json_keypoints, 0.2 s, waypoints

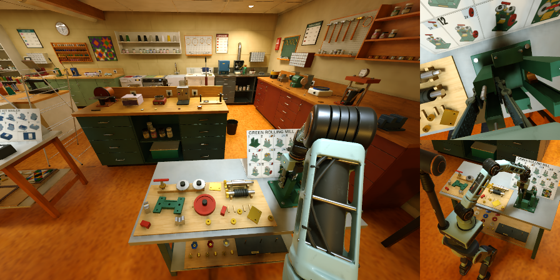R 548 -209 86, 0 0 -100, 16 -99 0, 28. Base. Camera 9 143 679, 84 8 -54, 9 -100 0
{"arm": {"points": [547.9, -208.5, 205.7, 544.4, -185.1, 85.7, 551.9, -232.1, 85.7]}, "base": [0.0, 0.0, 0.000]}

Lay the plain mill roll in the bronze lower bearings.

{"arm": {"points": [547.9, -208.8, 253.8, 544.6, -185.6, 133.8, 551.3, -232.0, 133.8]}, "base": [-0.6, 0.0, 0.000]}
